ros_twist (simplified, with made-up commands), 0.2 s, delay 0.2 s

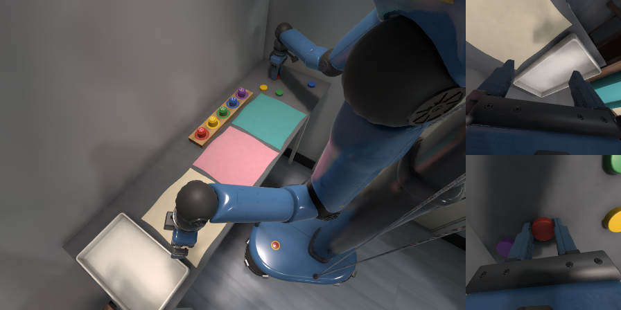R 505 -458 14, 0 0 -100, 0 100 0, 37. L 311 444 158, 27 19 -95, -56 83 0, 94. Base. Camera 107 490 748, 33 -46 -83, -82 -58 -1

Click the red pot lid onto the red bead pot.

right_twist: {linear: {x: 0.002, y: 0.005, z: 0.036}, angular: {x: 0.00, y: 0.00, z: 0.00}}
right_gripper: {position: 0.027}
left_twist: {linear: {x: 0.000, y: 0.000, z: 0.000}, angular: {x: 0.00, y: 0.00, z: 0.00}}
left_gripper: {position: 0.094}
cmd_vel: {linear: {x: 0.000, y: 0.000}, angular: {z: 0.00}}
